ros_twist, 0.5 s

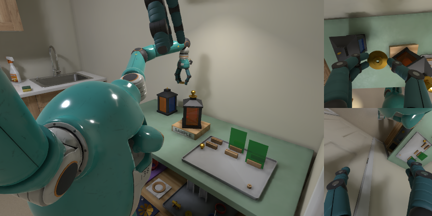R 237 -178 550, 25 0 -97, 0 100 0, 126, tips 0 -75 146, 12 74 147, -12 74 147. L 214 716 257, 0 1 -100, 76 -65 -1, 40, tips 0 29 146, 12 -28 147, -12 -28 147. Base. Camera 275 -481 561, -15 91 -38, 99 16 0

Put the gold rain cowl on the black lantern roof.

right_twist: {linear: {x: 0.000, y: 0.000, z: 0.000}, angular: {x: 0.00, y: 0.00, z: 0.00}}
right_gripper: {position: 0.126}
right_thumb: {thumb_x: 0.000, thumb_y: 0.000, thumb_z: 0.000}
right_index: {index_x: 0.000, index_y: 0.000, index_z: 0.000}
right_middle: {middle_x: 0.000, middle_y: 0.000, middle_z: 0.000}
left_twist: {linear: {x: -0.185, y: 0.098, z: -0.039}, angular: {x: 0.00, y: 0.00, z: 0.18}}
left_gripper: {position: 0.025}
left_thumb: {thumb_x: 0.000, thumb_y: 0.000, thumb_z: 0.000}
left_index: {index_x: 0.000, index_y: 0.000, index_z: 0.000}
left_middle: {middle_x: 0.000, middle_y: 0.000, middle_z: 0.000}
cmd_vel: {linear: {x: 0.000, y: 0.000}, angular: {z: 0.000}}
